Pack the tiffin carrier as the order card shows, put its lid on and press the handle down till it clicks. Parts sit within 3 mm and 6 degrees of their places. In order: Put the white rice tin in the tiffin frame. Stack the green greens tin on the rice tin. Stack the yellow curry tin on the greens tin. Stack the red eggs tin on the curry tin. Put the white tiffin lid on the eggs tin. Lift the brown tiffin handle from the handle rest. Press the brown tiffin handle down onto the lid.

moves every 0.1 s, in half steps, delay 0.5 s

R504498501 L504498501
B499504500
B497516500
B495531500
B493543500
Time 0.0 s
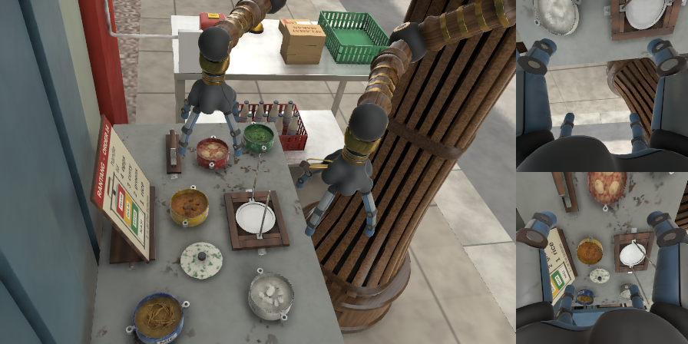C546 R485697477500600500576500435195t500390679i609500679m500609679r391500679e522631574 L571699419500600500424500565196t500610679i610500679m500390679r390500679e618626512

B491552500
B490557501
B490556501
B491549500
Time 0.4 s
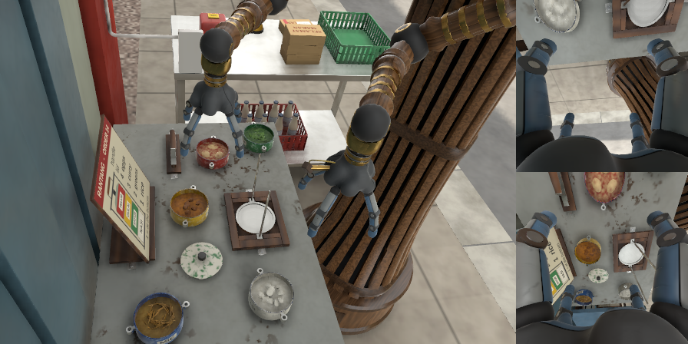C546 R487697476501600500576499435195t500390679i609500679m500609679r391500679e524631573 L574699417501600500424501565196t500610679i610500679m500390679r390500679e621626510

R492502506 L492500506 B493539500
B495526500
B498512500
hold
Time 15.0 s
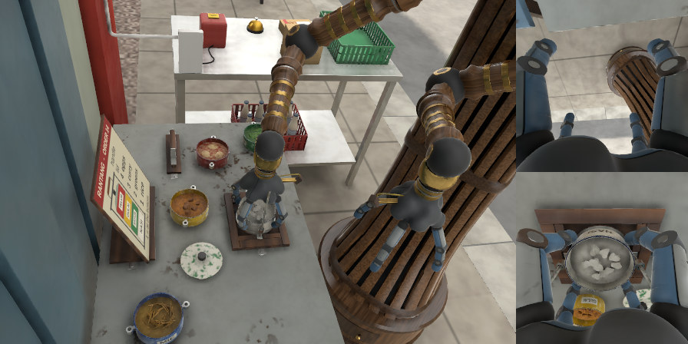C546 R526750449500600500443500418119t500428679i567500679m500567679r429499679e550652547 L608699397500600500424500564196t500610679i610500679m500390679r390500679e649646492

R502370500e470456507
R501372504e470454505
R502384525e478456522
R504404552500498498500e495460548
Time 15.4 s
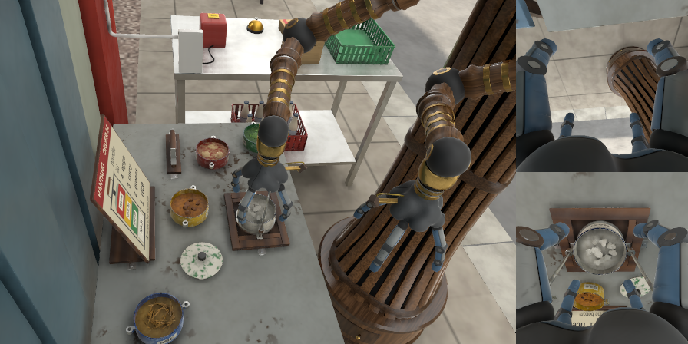C546 R526734449500600500443500418156t500411679i587500679m500587679r413500679e547648550 L608699397500600500424500564196t500610679i610500679m500390679r390500679e648646492

R504444589500496498500e522472581
R503482618e547482604
R504502630500498498500e562484613
R507506629500496498500
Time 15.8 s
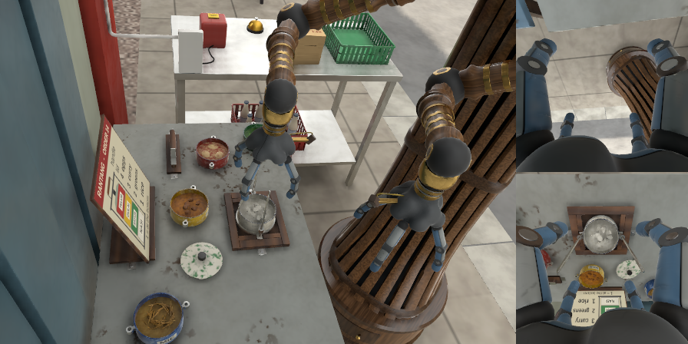C546 R526707450499600500443499418160t500410679i589500679m500590679r411500679e541638553 L608699397500600500424500564196t500610679i610500679m500390679r390500679e648646492

R505514627502496500500
R505522618502496500500e575476590
R505530592e543450570
R504534563502498499500e503416550
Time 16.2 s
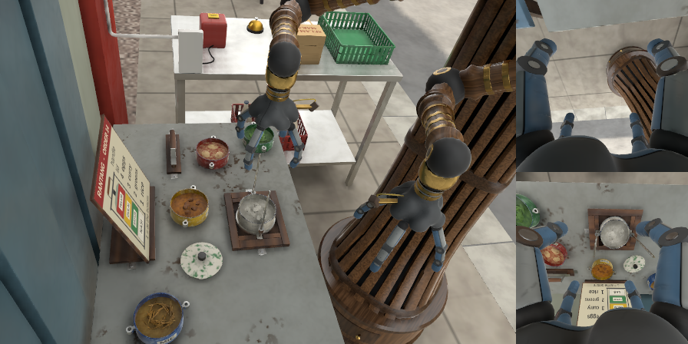C546 R526694467500600499445499417160t500410679i590500679m500590679r411500679e546632570 L608699397500600500424500564196t500610679i610500679m500390679r390500679e649645492

R502534552e482398535
R502536552e483402529
R503552566500498500500e490406526
R505570585498496500500e495412521
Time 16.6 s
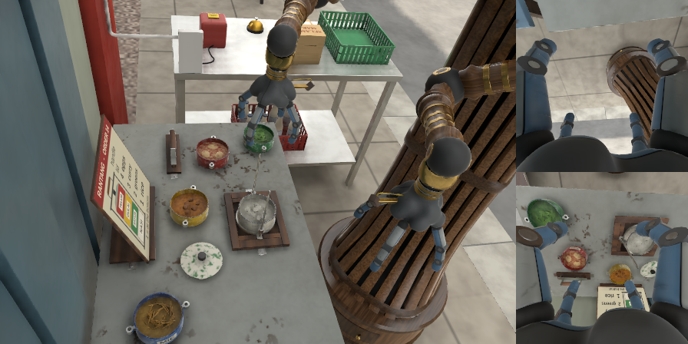C546 R526697495499600499447499415160t500410679i590500679m500590679r411500679e562627593 L608699397500600500424500564196t500610679i610500679m500390679r390500679e648646491

R506580596498496500500e499432514
R506582596e505456514
R505580592500496500500e504478507
R504576587e500486502
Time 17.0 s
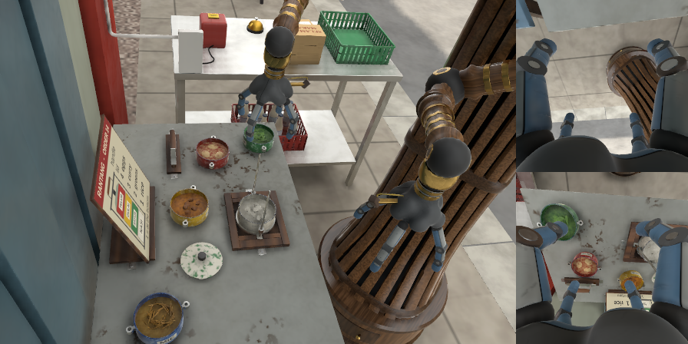C546 R526706507500600500448500414160t500410679i590500679m500590679r410500679e561608601 L608700397500600500424500564196t500610679i610500679m500390679r390500679e648646491

R504562571500498500500e493488496
R504544552e498496500
R503524531
R505510515
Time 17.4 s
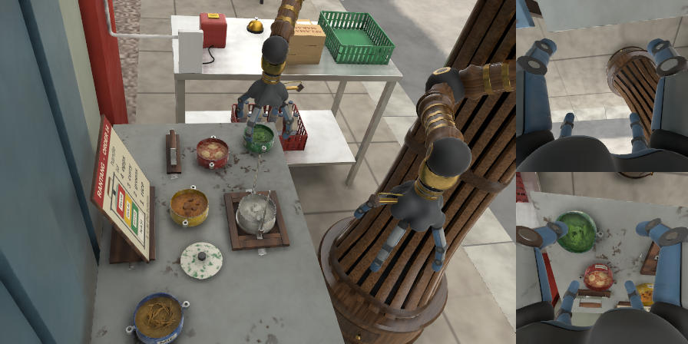C546 R527723527500600500450500413160t500410679i590500679m500590679r410500679e561593605 L608699397500600500424500564196t500610679i610500679m500390679r390500679e648646491

hold
hold
hold
hold
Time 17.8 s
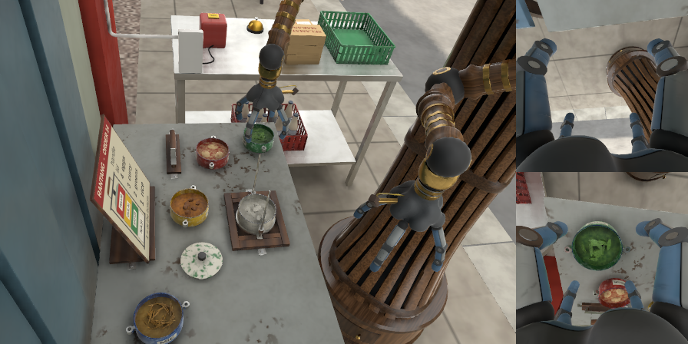C546 R527737542500600499452500412160t500410679i590500679m500590679r410500679e561591606 L608699397500600500424500564196t500610679i610500679m500390679r390500679e648646491

hold
R502498499
hold
hold
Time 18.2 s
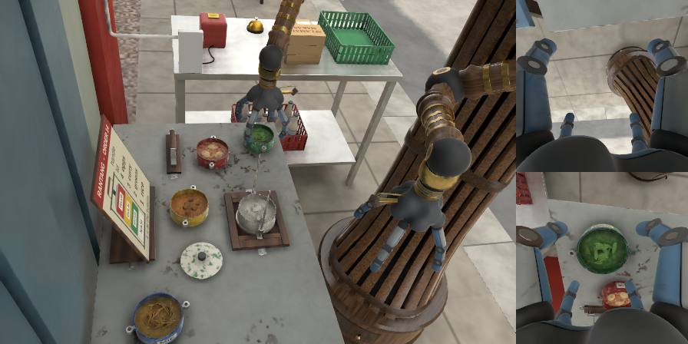C546 R527739544500600500452500412160t500410679i590500679m500590679r410500679e562592606 L608699397500600500424500564196t500610679i610500679m500390679r390500679e648646491

R500520498500498500500t500504500i498500500m500498500r502500500
R500544498t500510500i493500500m500493500r508500500
R500556500t500513500i488500500m500488500r512500500
R501552502t500509500i488500500m500488500r512500500
R504536501i488500500m500488500r512500500
R504518499t500503500i488500500m500488500r512500500
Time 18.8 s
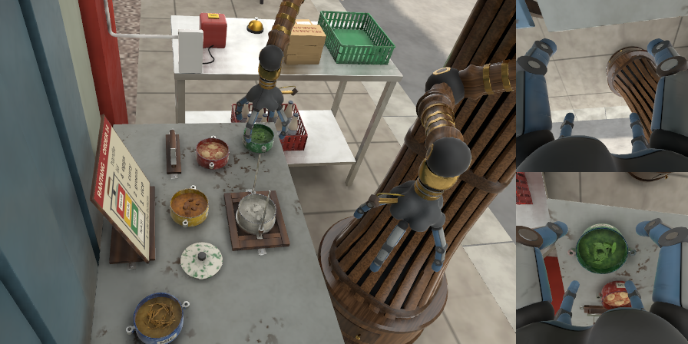C546 R527739544500600500452500412160t500410679i590500679m500590679r411500679e562592606 L608699397500600500424500564196t500610679i610500679m500390679r390500679e648646491

Rt500504500i488500500m500488500r512500500
Rt500506500i495500500m500495500r505500500
Rt500509500i500501500m500499500r499500500
Rt500502500i494500499m500494499r506500499
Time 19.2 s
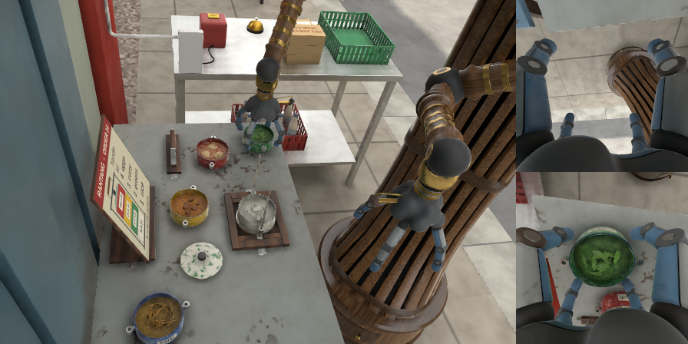C546 R527751544501600500453500412135t500423679i577500679m500578679r423500679e561601603 L608699397500600500424500564196t500610679i610500679m500390679r390500679e648646491

Rt500510498i478500496m500478496r522500496
R502494500t500523495i460500489m500460489r540500489
R502474500t500533492i449501483m500451483r551500483
R503450497t500531492i451501484m500454484r548501484
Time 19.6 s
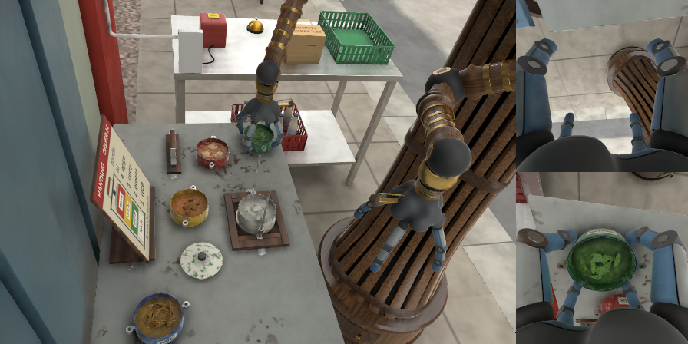C546 R527753544501600500453500412119t500429679i569500679m500568679r432500679e561603603 L608699397500600500424500564196t500610679i610500679m500390679r390500679e648646491

R502418482t500529493i455501486m500458486r545501486
R502396464t500526495i458501488m501460488r542501488e485430503
R501392436500502500500t500524495i460500489m501462489r540501489e472434489
R502400414t500523496i462500490m501464490r538501490e462450477
R502406404500502500500t500522496i463500490m501465490r537501490e458466468
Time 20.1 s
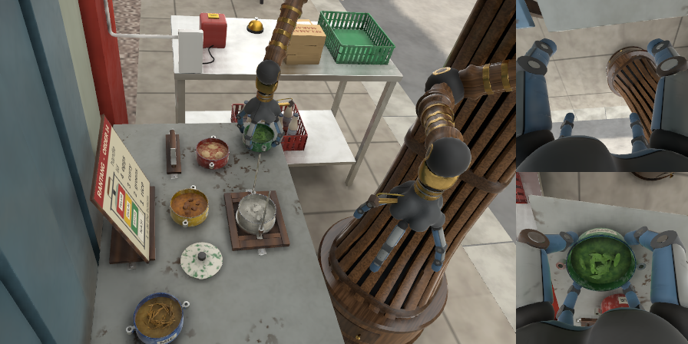C546 R527751544501600500453500412113t500431678i566499678m500564678r434499678e561602603 L608699397500600500424500564196t500610679i610500679m500390679r390500679e648646491

R500406403500504500500m501466491r536501491e455464463
R503406402i464500491e452462458
R502406404500502500500e451462454
R503408402500504500500e451466447 Le500498500
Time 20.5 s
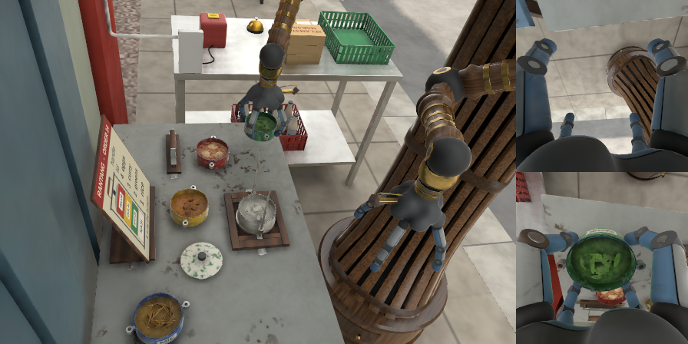C546 R527731536500600500452500412113t500432678i566499678m500564678r434499678e559589604 L608699397500600500424500564196t500610679i610500679m500390679r390500679e648646491

R501410400e450466443
R501428389498502500500e443480427
R501448381498504500500
R499472372
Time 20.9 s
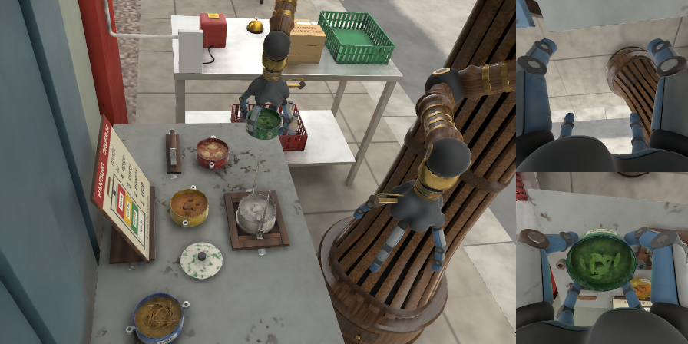C546 R526711515500600500450500413113t500432678i567499679m500564678r434499678e549580596 L608699397500600500424500564196t500610679i610500679m500390679r390500679e648646491

R500488369500502500500
R502496371500504500500e444528382
R501498381e456526391
R505510411e472528419
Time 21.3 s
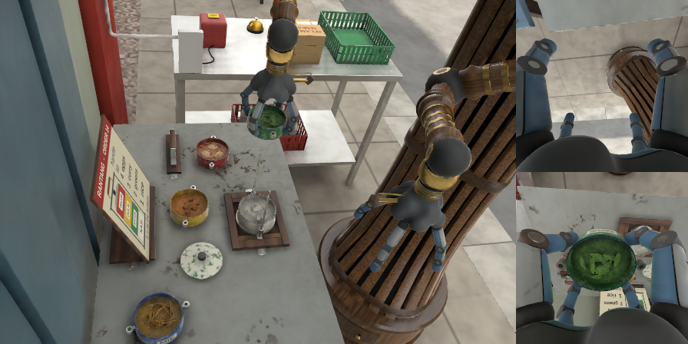C546 R526693492500600500448500415113t500432678i567499679m500564678r434499678e538573583 L608699397500600500424500564196t500610679i610500679m500390679r390500679e648646491

R505524444e484530445 L503498503
R502538476498502501500t500521496i464498491m501467491r535502491e494536472
R501540494e499534485
R502528500
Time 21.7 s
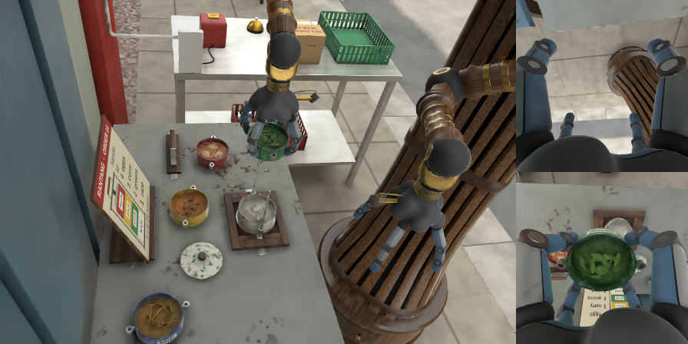C546 R526690464500600501445501416113t500432678i567499679m500564678r434499678e524578559 L608699397500600500424500564196t500610679i610500679m500390679r390500679e649646492

R504512501
hold
hold
hold
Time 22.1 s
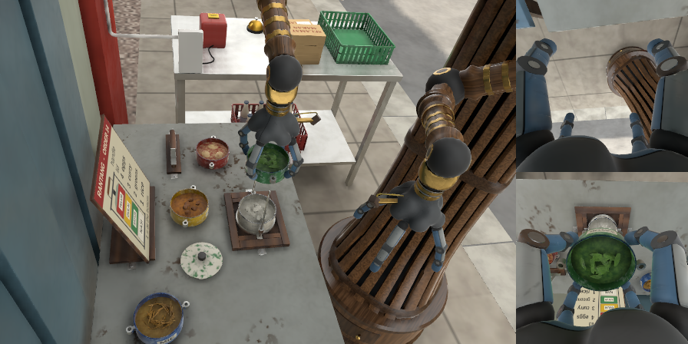C546 R526696450500600501444501417113t500432678i567499679m500564678r434499678e520585545 L608700397500600500424500564196t500610679i610500679m500390679r390500679e649646492

hold
hold
hold
hold
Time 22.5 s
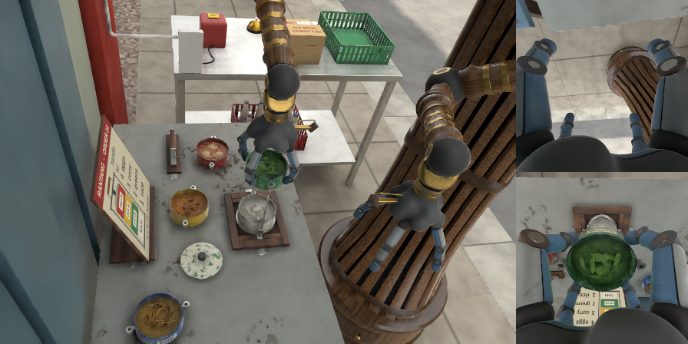C546 R526700450500600500444500417113t500432678i567499679m500564678r434499678e520588545 L608699397500600500424500564196t500610679i610500679m500390679r390500679e649646492

R503496503
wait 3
R500498498500498500500
R499502496
R501512496
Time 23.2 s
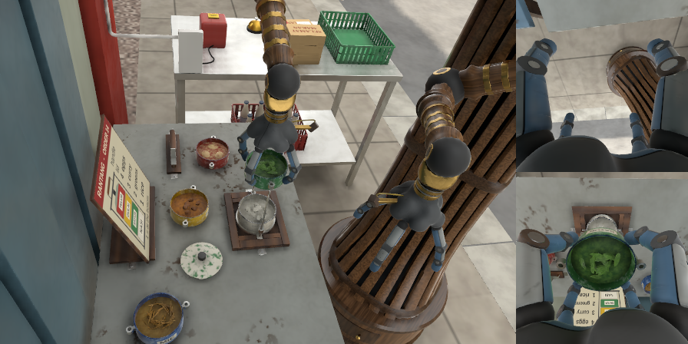C546 R526700450500600500444500417112t500432678i567499679m500564678r434499678e520587545 L608699397500600500424500564196t500610679i610500679m500390679r390500679e649646492

R504520499
R506530499
R504540501
R502564500e502540482
R504588499e505554479
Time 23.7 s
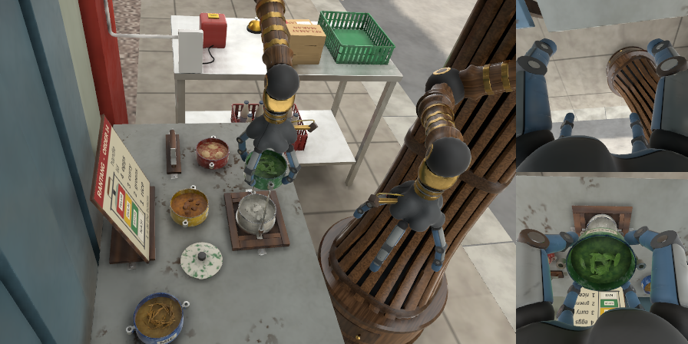C546 R525701450500600500445500417112t500432678i567499679m500564678r434499678e520588545 L608699397500600500424500564196t500610679i610500679m500390679r390500679e649646492

R504598501e509566480
R504596501e511564480
R504574501i464497491m502468492r534503492
R504548501
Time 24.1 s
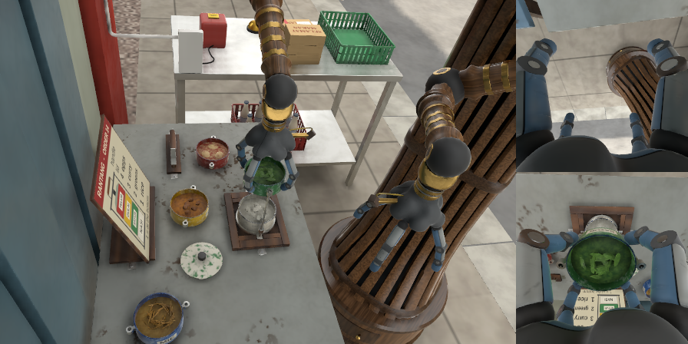C546 R525708450500600500445500417112t500432678i567499679m500564678r434499678e520593544 L608699397500600500424500564196t500610679i610500679m500390679r390500679e649646492

R504530501
R502518500
R504506501
Rm500467491r534502491
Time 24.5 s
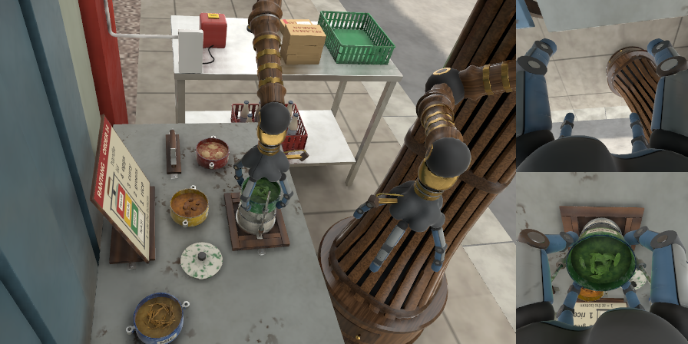C546 R525729449501600500445500417112t500432678i567499679m500564678r434499678e522606539 L608700397500600500424500564196t500610679i610500679m500390679r390500679e649646492

R502498500
hold
R502500500t500516498i471498494m500475495r526501495
R502498500t500506500i490499499m500491499r509501499
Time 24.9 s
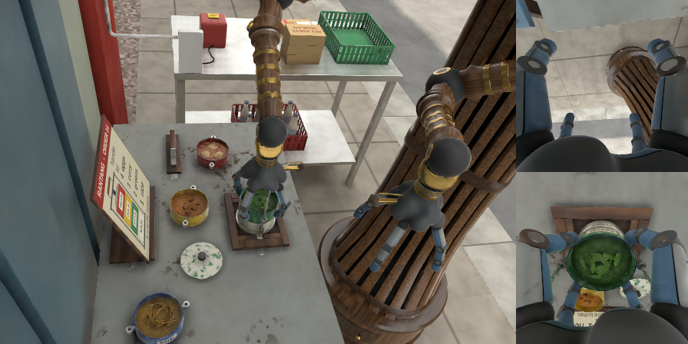C546 R525738449500600500445500417113t500431678i567498679m501564678r435499678e523612537 L608699397500600500424500564196t500610679i610500679m500390679r390500679e649646492

Rt500499500i501500500m500501500r499500500
R504496501t500499500i501500500m500501500r499500500
Rt500499500i501500500m500501500r499500500
Rt500498500i501500500m500502500r498500500
R502494500t500495500i505500500m500507500r493500500
R502478500t500489500i511501500m499514500r486501500
R502456500t500486500i515501500m499517500r484501500
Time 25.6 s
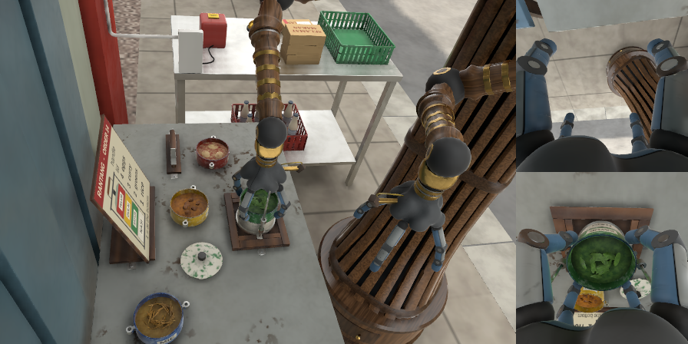C546 R525738449500600500445500417116t500430678i569498679m501566679r433499679e524612537 L608699397500600500424500564196t500610679i610500679m500390679r390500679e649646492

R504426501t500486500i515501500m499516500r484500500e488452509
R504402501t500492500r490500500e485436511
R502386499t500497500r495500500e488430516
R500378498m500502500e490424516
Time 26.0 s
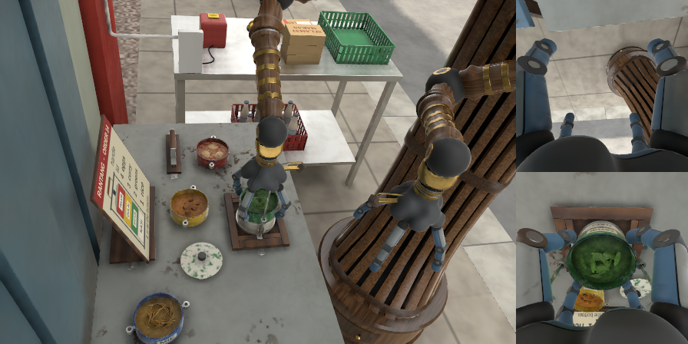C546 R525738449500600500445500417125t500425679i573499679m501571679r428499679e524612538 L608699397500600500424500564196t500610679i610500679m500390679r390500679e649646492

R494378501e492422515
R479388501500502498500
R439428504500506498500
R400474505502510499500
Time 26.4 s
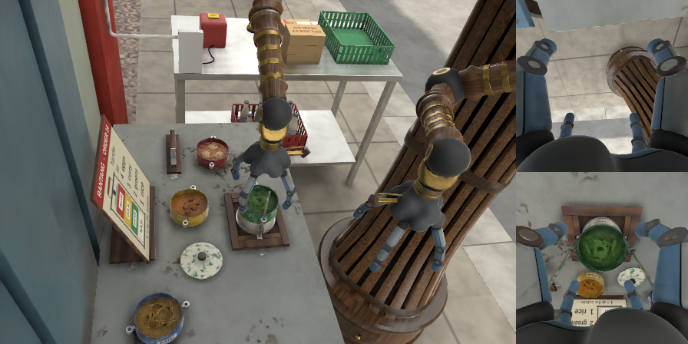C546 R525720450500600500445499417158t500410679i589500679m500588679r411500679e521602541 L608699397500600500424500564196t500610679i610500679m500390679r390500679e649646492

R386514506502512500500e498510491
R392540505500512500500e498528483
R408568505500512500500e498550473
R423588504500512502500e501564469
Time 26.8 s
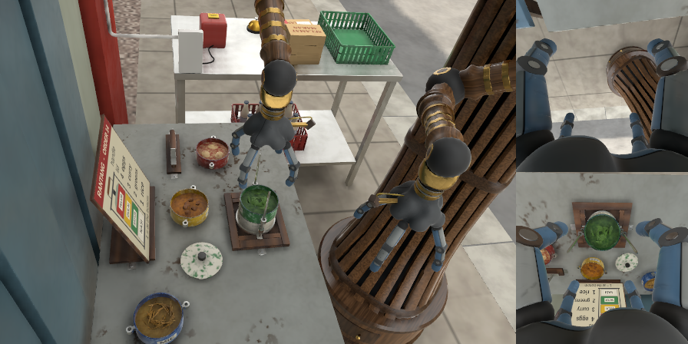C546 R522696450500600499444499417159t500410679i590500679m500589679r410500679e520586545 L608699397500600500424500564196t500610679i610500679m500390679r390500679e649646492

R436600503499510504500e504570466
R439602504499510504500e506574458
R443602505499512504500e509576455
R448594504499510504500e511572453
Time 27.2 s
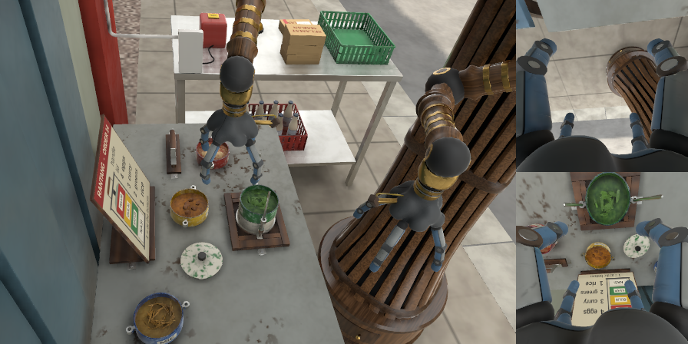C546 R497701451501600500437501422159t500410679i590500679m500589679r410500679e520587544 L608699397500600500424500564196t500610679i610500679m500390679r390500679e649646492

R458576503499508504500e510558457
R471554501499506504500
R483530502
R494512501
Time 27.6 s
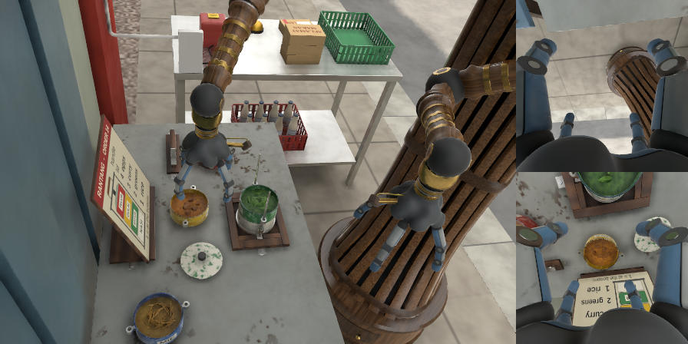C546 R482723452502600500431501428159t500410679i590500679m500589679r410500679e520601536 L608699397500600500424500564196t500610679i610500679m500390679r390500679e649646492

hold
hold
hold
R502520500500502500500t500504500i498500500m500498500r502500500
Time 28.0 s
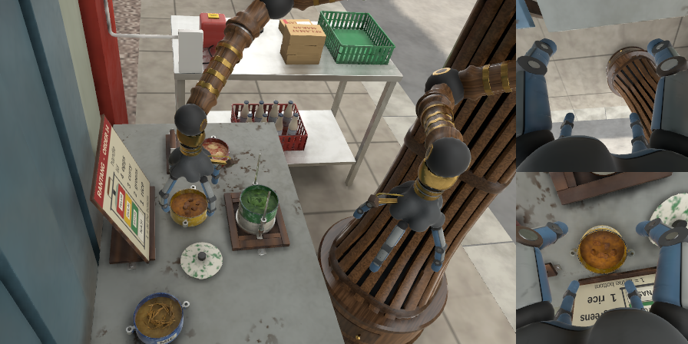C546 R473738452501600500427501432159t500410679i590500679m500589679r410500679e522613528 L608699397500600500424500564196t500610679i610500679m500390679r390500679e649646492

R500544500t500510500i492500500m500492500r508500500
R502556499t500512500i488500500m500489500r512500500
R502552499i488500500m500489500r512500500
R504536501t500505500i488500500m500488500r512500500e509524471
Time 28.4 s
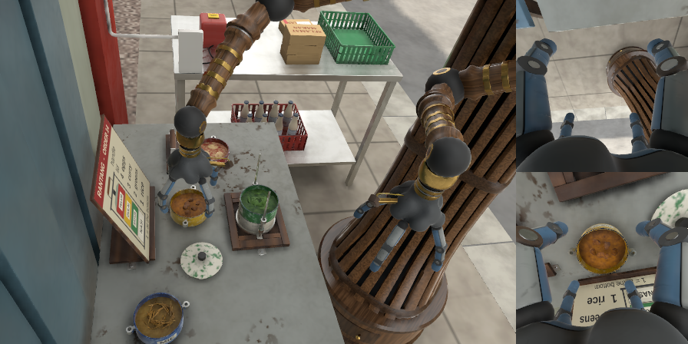C546 R473739452500600500427500432159t500410679i590500679m500589679r410500679e523614527 L608699397500600500424500564196t500610679i610500679m500390679r390500679e649646492

R504518501t500503500i488500500m500488500r512500500e505510481
Rt500504500i488500500m500488500r512500500e503506488
Rt500506500i495500500m500495500r505500500
Rt500510500i500501500m500501500r499500500
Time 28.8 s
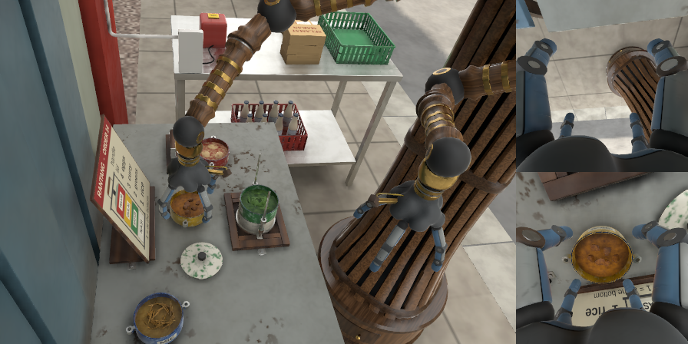C546 R473749452501600500426501432140t500421679i580500679m500581679r420500679e525621523 L608699397500600500424500564196t500610679i610500679m500390679r390500679e649646492

Rt500502500i494501499m500494499r506500499
R502496500t500510499i477501496m500478496r523500496
R502492500t500523495i459500489m500459489r541500489
R502474500t500532492i449500483m500451483r551501483
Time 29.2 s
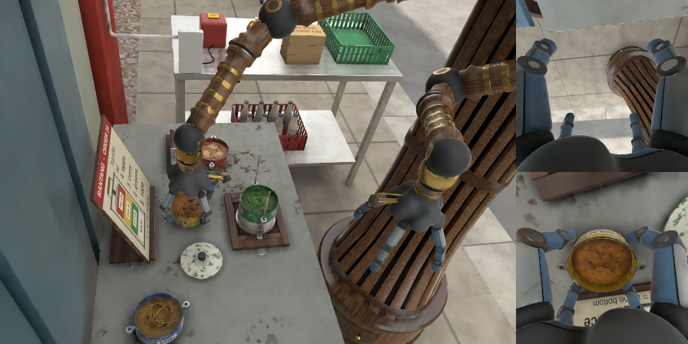C546 R473753452501600500426500432122t500426679i568500679m500568679r432500679e526623520 L608699397500600500424500564196t500610679i610500679m500390679r390500679e649646492

R504450501t500530492i452501484m500455485r548502484
R514418501t500527494i456501486m500458487r544502486
R527392500500496500500t500524495i459500488m500461489r541502488e479436544
R546382498500492500500t500522495i462500489m500464490r539502489e479424546
R563384496500490500500t500521496i463500490m500465491r537502490e485424548
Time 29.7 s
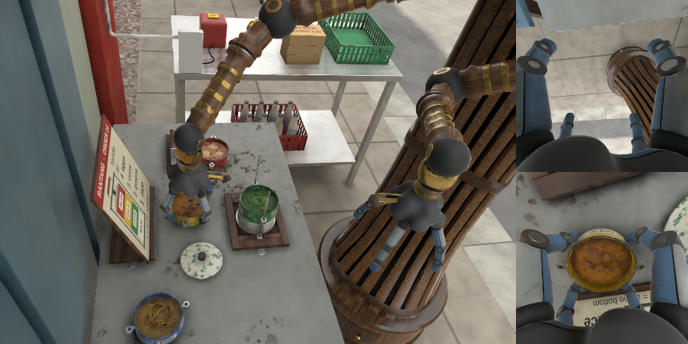C546 R473753452501600500426500432114t500432679i566499679m500565679r433499679e526623521 L608699397500600500424500564196t500610679i610500679m500390679r390500679e649646492

R573388497500490498500t500520496i464500490m500466491e490430543
R573388497500490498500i465500491m500467491r535502491e493434537
R573388497500490498500m500468492e495436530
R575390497501488496500e496434524
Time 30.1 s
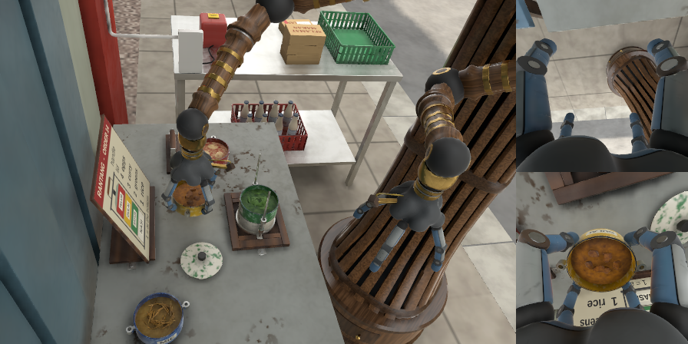C546 R475738452500600500427500432113t500432678i566499679m500565679r433499679e523613529 L608699397500600500424500564196t500610679i610500679m500390679r390500679e649646492

R585398495501488496500e499436522
R598414494500488498500e501452515
R610446495502490499500e500468508
R610476495501490496500e499488496
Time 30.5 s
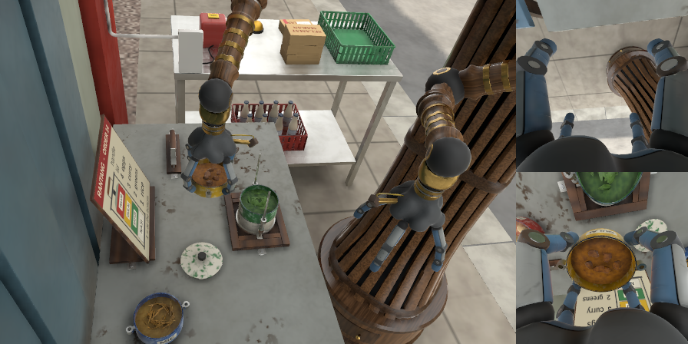C546 R489714452499600499432499427113t500432678i566499679m500565679r433499679e520596541 L608699397500600500424500564196t500610679i610500679m500390679r390500679e649646492

R587508496501492496500
R554528496500496498500
R529542499500498498500
R513540499
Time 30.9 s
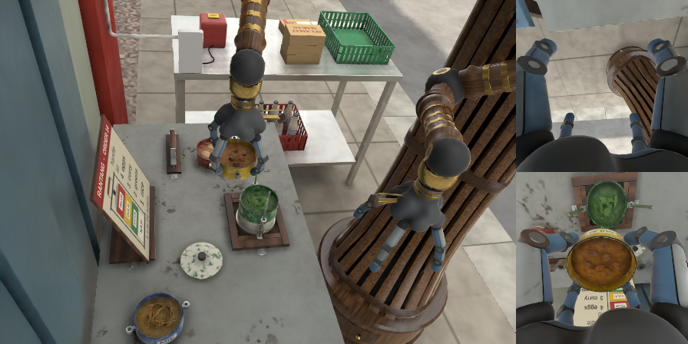C546 R507693451499600499439499421113t500432678i566499679m500565679r433499679e520582547 L608699397500600500424500564196t500610679i610500679m500390679r390500679e649646492

R504526499
R504510501
Rt500519496i466499491
R504496501
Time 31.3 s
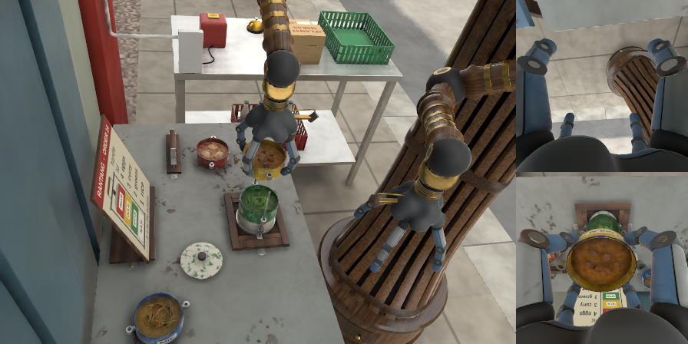C546 R525693450499600500443500418113t500432678i566499679m500565679r433499679e520583546 L608699397500600500424500564196t500610679i610500679m500390679r390500679e649645492

hold
hold
R503500497500498500500t500521497i464500491m499467492r536501491
R503504495
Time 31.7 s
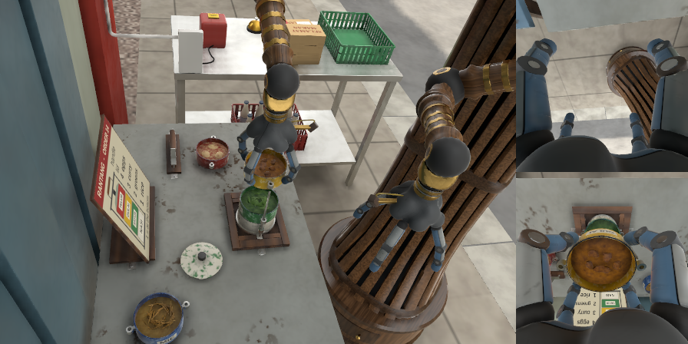C546 R526700450500600500443500418113t500432678i566499679m500565679r433499679e520587545 L608699397500600500424500564196t500610679i610500679m500390679r390500679e649646492

R505510497
R504518499e499512494
R504530499e500520492
R504542501e501528488
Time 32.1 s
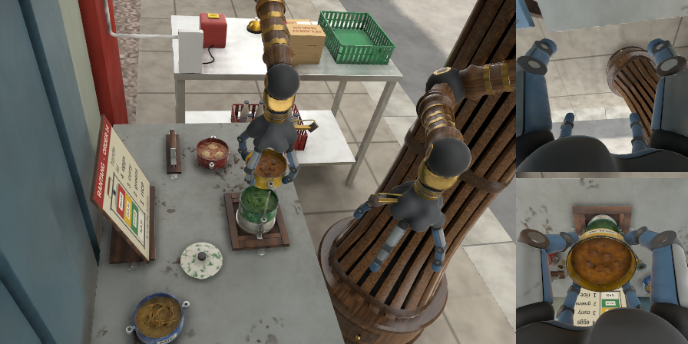C546 R526700450500600500443500418113t500432678i566499679m500565679r433499679e520588545 L608699397500600500424500564196t500610679i610500679m500390679r390500679e649646492

R502566500e503544486
R502582500t500520496i465499491m500468492r535502491e506556483
R504574501e508552485
R504552501e507538489
